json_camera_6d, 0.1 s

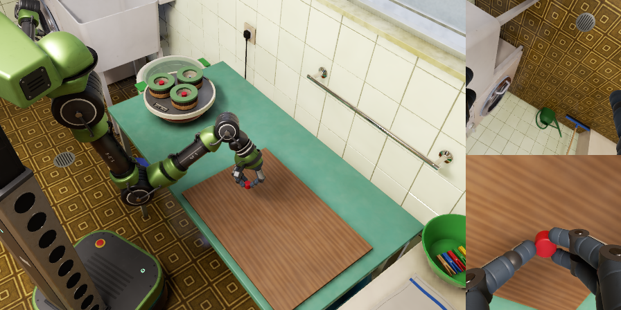R 51 90 1340, 1 68 73, -92 -29 28, 12, tips 0 -15 145, 12 13 146, -12 14 146. L -904 -497 1866, -11 26 96, -55 79 -28, 126, tips 0 75 145, 12 -74 147, -12 -74 147. Base. Camera 1981, 0 -68 -73
{"right": {"position": [0.051, 0.090, 1.340], "rotation": [-0.403, 0.671, -0.623, -0.915, -0.287, 0.283], "gripper": 0.012, "thumb": [0.000, -0.015, 0.145], "index": [0.012, 0.013, 0.146], "middle": [-0.012, 0.014, 0.146]}, "left": {"position": [-0.904, -0.497, 1.866], "rotation": [0.825, 0.563, -0.052, -0.553, 0.786, -0.276], "gripper": 0.126, "thumb": [0.000, 0.075, 0.145], "index": [0.012, -0.074, 0.147], "middle": [-0.012, -0.074, 0.147]}, "base": [0.000, 0.000, 0.000]}

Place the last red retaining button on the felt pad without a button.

{"right": {"position": [0.022, 0.029, 1.381], "rotation": [-0.335, 0.692, -0.639, -0.942, -0.245, 0.228], "gripper": 0.000, "thumb": [0.000, -0.011, 0.144], "index": [0.012, 0.010, 0.146], "middle": [-0.012, 0.010, 0.145]}, "left": {"position": [-0.904, -0.497, 1.866], "rotation": [0.826, 0.562, -0.054, -0.553, 0.786, -0.276], "gripper": 0.126, "thumb": [0.000, 0.075, 0.145], "index": [0.012, -0.074, 0.147], "middle": [-0.012, -0.074, 0.147]}, "base": [0.000, 0.000, 0.000]}
